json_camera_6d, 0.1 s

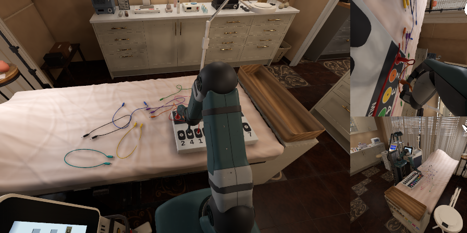R 80 -37 969, 45 -4 89, -81 -45 39, 0, tips 20 33 107, 19 53 109, 7 45 63. Base. Head -12 49. Camera 798, 0 -66 -75
{"arm": {"position": [0.080, -0.037, 0.969], "rotation": [-0.381, 0.895, 0.233, -0.807, -0.445, 0.389], "gripper": 0.000, "thumb": [0.020, 0.033, 0.107], "index": [0.019, 0.053, 0.109], "middle": [0.007, 0.045, 0.063]}, "base": [0.000, 0.000, 0.000], "head": [-0.214, 0.854]}

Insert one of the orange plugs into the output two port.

{"arm": {"position": [0.079, -0.036, 0.982], "rotation": [-0.381, 0.894, 0.237, -0.806, -0.447, 0.387], "gripper": 0.000, "thumb": [0.021, 0.054, 0.093], "index": [0.025, 0.028, 0.088], "middle": [0.007, 0.045, 0.064]}, "base": [0.000, 0.000, 0.000], "head": [-0.214, 0.854]}
